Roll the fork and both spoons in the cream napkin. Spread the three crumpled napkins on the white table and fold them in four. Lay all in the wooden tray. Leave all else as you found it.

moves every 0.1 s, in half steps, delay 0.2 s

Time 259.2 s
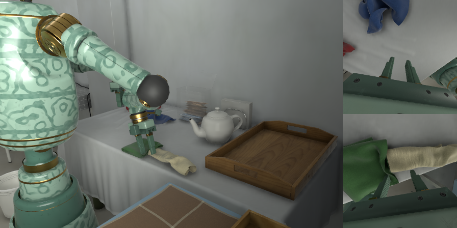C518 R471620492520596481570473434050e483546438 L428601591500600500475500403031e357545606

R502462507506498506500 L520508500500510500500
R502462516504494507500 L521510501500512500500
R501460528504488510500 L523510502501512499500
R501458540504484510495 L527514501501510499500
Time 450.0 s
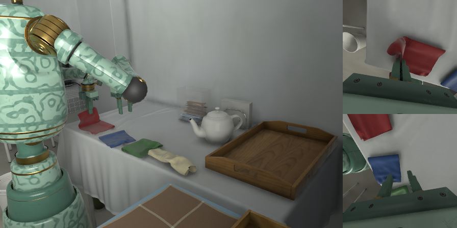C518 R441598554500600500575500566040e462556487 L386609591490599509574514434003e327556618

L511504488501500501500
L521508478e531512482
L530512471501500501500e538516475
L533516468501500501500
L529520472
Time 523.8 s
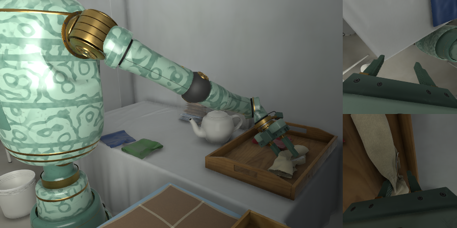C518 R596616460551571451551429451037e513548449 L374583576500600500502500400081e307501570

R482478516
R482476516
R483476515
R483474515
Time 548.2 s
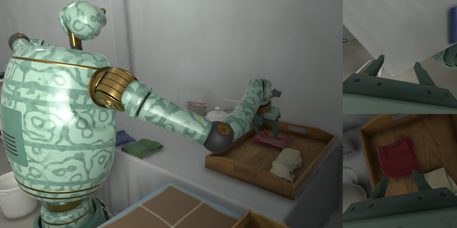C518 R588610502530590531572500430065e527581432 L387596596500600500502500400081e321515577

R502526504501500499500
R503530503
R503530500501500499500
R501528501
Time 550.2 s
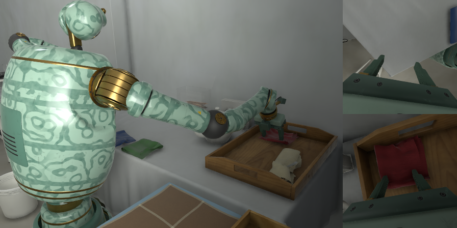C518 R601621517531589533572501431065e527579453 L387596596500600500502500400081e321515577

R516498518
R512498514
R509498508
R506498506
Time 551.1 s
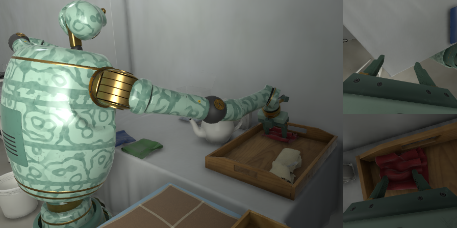C518 R606620522531589533572501431065e528571465 L387596596500600500502500400081e321516577

R500482500501500499500
R500476500
R500472497501500499500
R499470499
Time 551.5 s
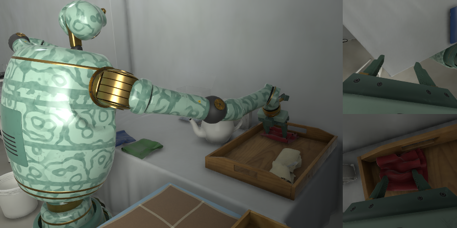C518 R606619522532589533572500431065e528571464 L387596596500600500502500400081e321516577

R493468493
R486466486
R477460475499500501500
R470456468
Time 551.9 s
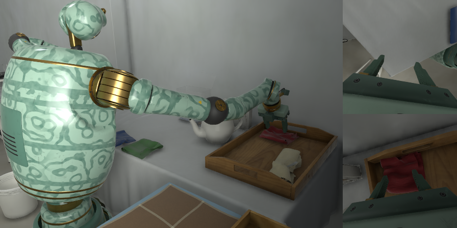C518 R606612522532588534572500431065e529571462 L387596596500600500502500400081e321516577

R465454461
R462456458499500504500
R461458460
R465464464497498503500
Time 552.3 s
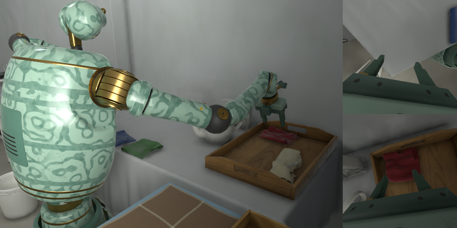C518 R600603515532589533572500431065e529575452 L387596596500600499502499400081e321516577

R474474472497498503500
R483484481
R490492490
hold
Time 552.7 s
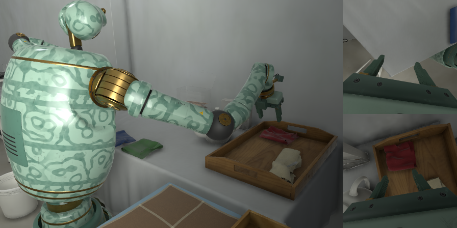C518 R592596508531589532572500431065e530576443 L387596596500600500502500400081e321516577

hold
hold
R503506503499500501500
R507512507499500501503
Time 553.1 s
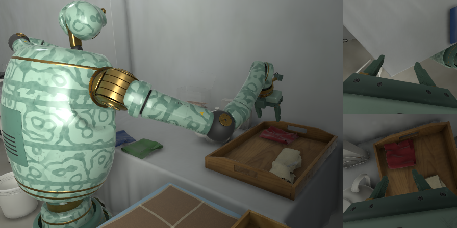C518 R591595507530590532572500431065e530576441 L387596596500600500502500400081e321516577

R513522512499500501500
R517530514497500503500
R522536518497500503500
R523540519497500503500
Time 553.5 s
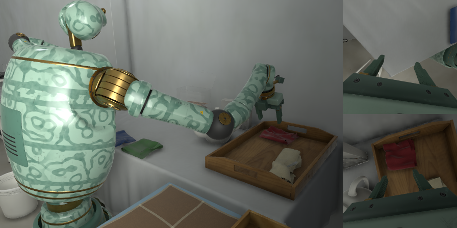C518 R593599509529591531572500431068e530576444 L387596596500600500502500400081e321515577

R522542521496500502500
R519544518496500502503
R514540514
R510536510499502501500
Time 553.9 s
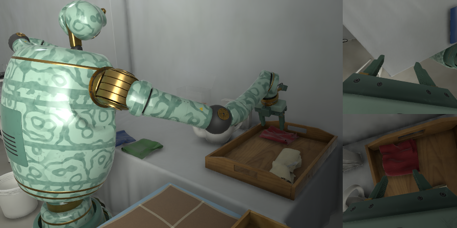C518 R598608513526592528572500431069e529575452 L387596596500600500502500400081e321515577

R507530504
R503528500
R499528499
R499526499
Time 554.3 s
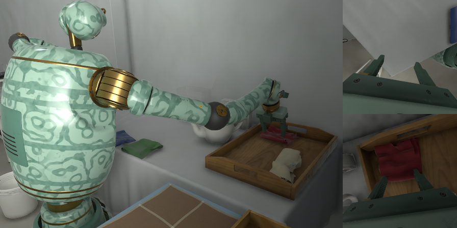C518 R601615515525593527572501430071e529574458 L387596596500600500502500400081e321515577

R499518499
R500512500501500499497
R499506499
R496502496
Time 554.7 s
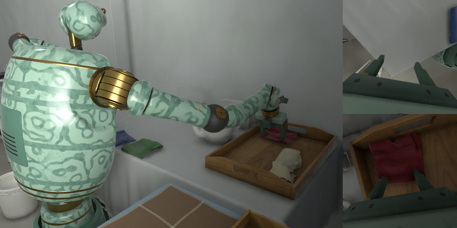C518 R600620515525593527572501430071e528576458 L387596596500600500502500400081e321516577

R491500492
R490500490
R488500486
R487500485
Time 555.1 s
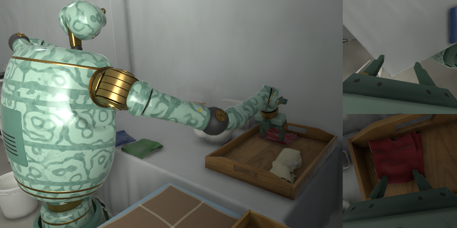C518 R599621514526593527572500431068e528577456 L387596596500600500502500400081e321516577

R485500483499500501503
R485500483499500501503
R485500483
R486500486501500501497
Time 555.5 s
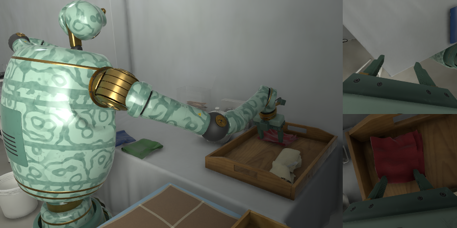C518 R597621511526593527572500430071e527580451 L387596596500600500502500400081e321516577

R487500488
R490500490
R491500492
R496500493
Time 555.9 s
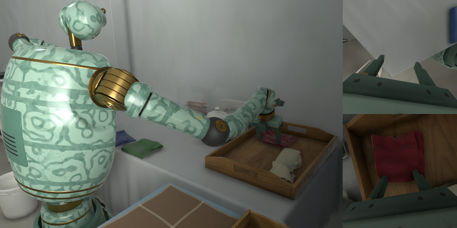C518 R594621508526593527572500430068e526582446 L387596596500600500502500400081e321516577

hold
hold
R499500499500500500503
R499500499500500500503
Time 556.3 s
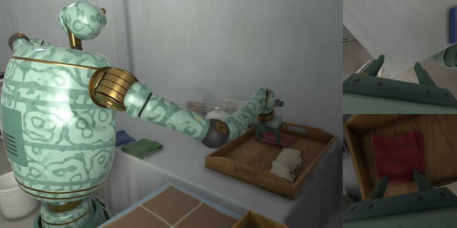C518 R593621507526593527572500431068e526583444 L387596596500600500502500400081e321516577

R500500500500500500497
R500500500
hold
hold
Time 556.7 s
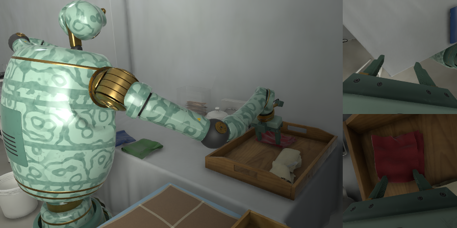C518 R593621507526593527572500431068e526583444 L387596596500600500502500400081e321516577

R500496500
R500490500
R500480500500500500503
R500472500
R500470500
R500468500
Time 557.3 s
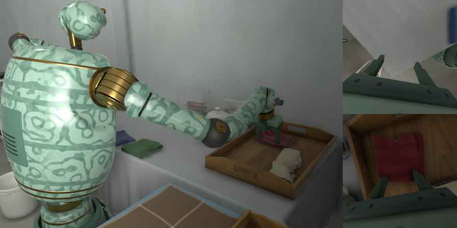C518 R593619507526593527572500431071e527582444 L387596596500600500502500400081e321516577

R503466503
R507464507
R510462513
R512462514
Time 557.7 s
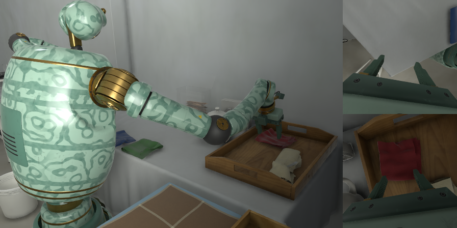C518 R593612507526593527572500431071e528580445 L387596596500600500502500400081e321515577

R510470513
R509478508
R506486506
R501494501
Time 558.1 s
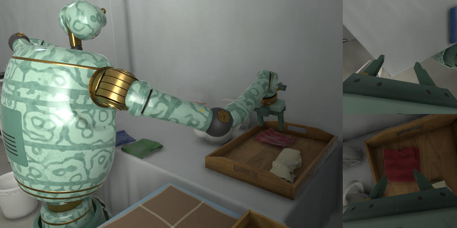C518 R596605510526593527572500431071e530575449 L387596596500600500502500400081e321515577

hold
hold
R506504506503500497500
R514510511504500496500
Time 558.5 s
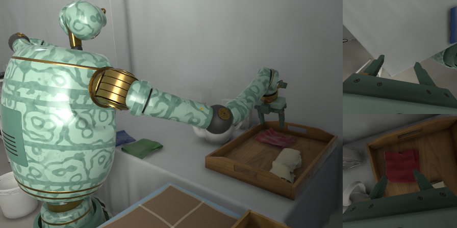C518 R596604511526593527572500431071e530574451 L387596596500600500502500400081e321516577

R524516521507500493500
R532520528510500490503
R535526533510500490500
R535528533510500490500
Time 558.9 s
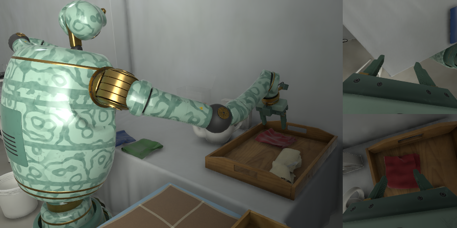C518 R600606514529591530572500431072e530574453 L387596596500600500502500400081e321515577

R530526529510500490500
R526526522507500493500
R517526517504500496500
R510524513
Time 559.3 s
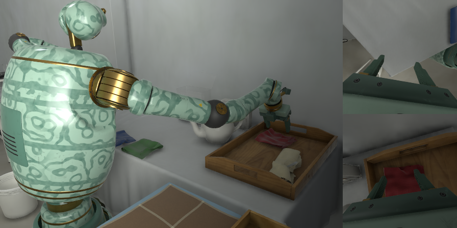C518 R607612520534587536572500431074e529572459 L387596596500600500502500400081e321516577

R507524507
R506522506
R503518506
R501512501
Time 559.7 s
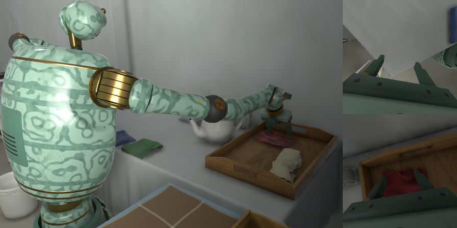C518 R610618523535586537572500431074e528570465 L387596596500600500502500400081e321515577

R500506500
R500502500
hold
hold
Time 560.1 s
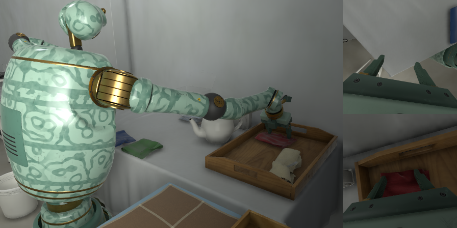C518 R610620523535586537572500431074e528569467 L387596596500600500502500400081e321515577

R499494499
R499488499
R500478497
R497470497
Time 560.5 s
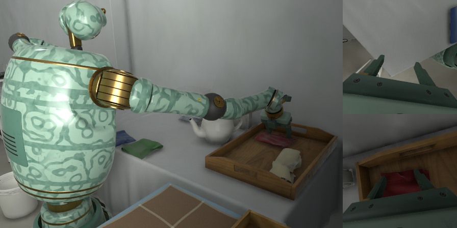C518 R610620523535586537572500431074e528569467 L387596596500600500502500400081e321516577

R496468496
R494468492
R487466485499500501500
R477462475497500503500
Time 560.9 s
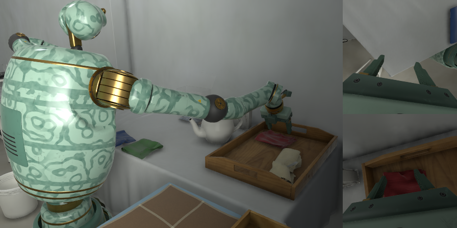C518 R610614523536586537572500431074e528569464 L387596596500600500502500400081e321516577

R462460461494500506500
R451460450492500509500
R448460445492500509500
R449464446493500510500
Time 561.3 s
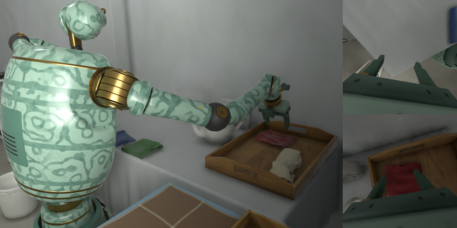C518 R603606517534588535572500431074e529574456 L387596596500600500502500400081e321516577

R458474457495500509500
R471482472494498506500
R484490485496498504500
hold
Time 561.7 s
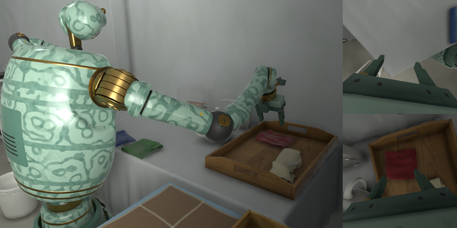C518 R594599507530591531572500430074e529577445 L387596596500600500502500400081e321516577

hold
hold
R497500492
R497502480499500501500
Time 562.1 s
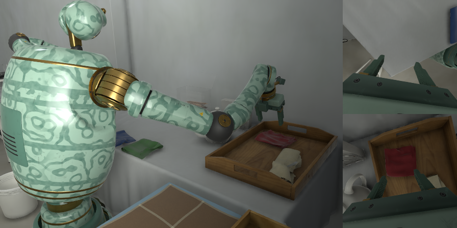C518 R593599506528591529572500431074e529577443 L387596596500600500502500400081e321516577

R496504463497498503500
R496504449497496503500
R493506435497494503500
R491508425496494504500
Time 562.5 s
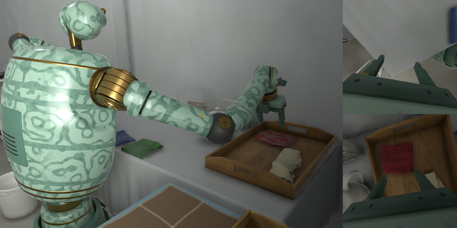C518 R592599500527592528573500432074e529577440 L387596596500600500502500400081e321516577

R491510417496494504500
R492510412494494506497
R492510410494494506500
R490510410494494506500
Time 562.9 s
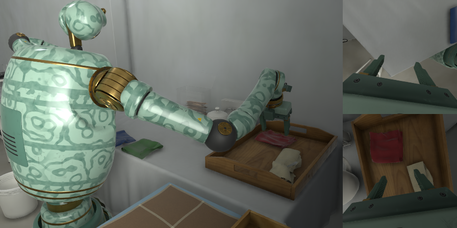C518 R590601484523593527576500435074e528577426 L387596596500600499502499400081e321516577

R490510413494494506500
R491508420496494504500
R493508429496494504500
R493506441496494504500
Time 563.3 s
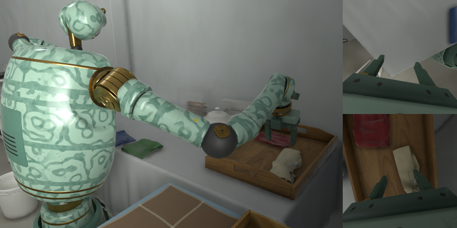C518 R588603466519595524579500439071e524574411 L387596596500600500502500400081e321516577

R495504459
R498502473
R498500487
R498498496497500500500
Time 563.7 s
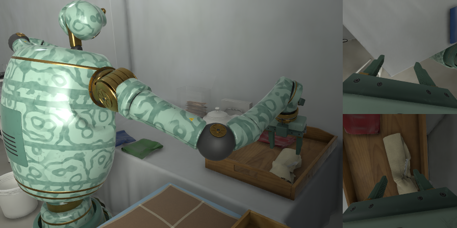C518 R587605455516596523581501441071e521571403 L387596596500600500502500400081e321516577

R499500499
hold
hold
hold
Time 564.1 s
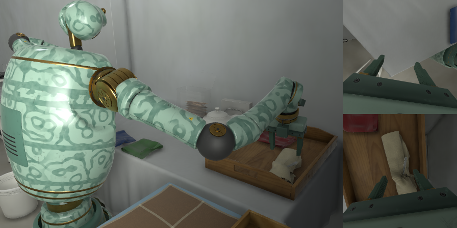C518 R587605454516596522581500441071e521571402 L387596596500600500502500400081e321516577

L499498499
R500500500 L499494499
Re496502504 L499488499e506478500
R499502499e493500507 L500482500e508466500
R499500499e493494507 L499476499e507462498
Re493492507 L499474499e506462497
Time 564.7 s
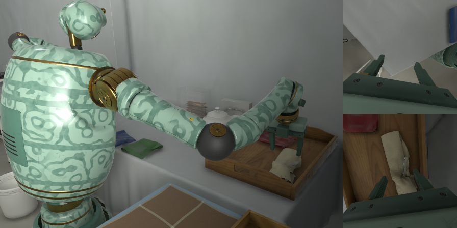C518 R587605454516596522581500441071e521571402 L387595596500600499502499400081e322513577

Re493488507 L500470500e504458496
Re490486507 L500464500e504456496
R499502499e489484509 L499462499e504454496
Re487482510 L499458499e504450496
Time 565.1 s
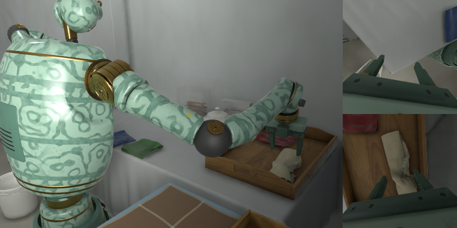C518 R587605454516596522581500441071e519569404 L387589596500600500502500400081e323505576

Re488480513 L501458499e504448496
Re488478513 L500456500e504448496
R497500500e489478512 L499456499e504448496
Re489476512 L500454500e504448493
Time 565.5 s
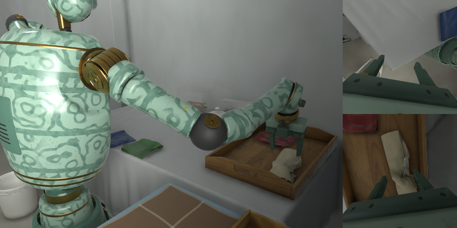C518 R587605454516596522581500441071e517565406 L387580595500600500502500400081e324494575

Re489476512 L500458500e504452496
Re490474513 L500458500e504452496
Re490472513 L500460500e504452496
R500498500e492470514 L499464499e506454497
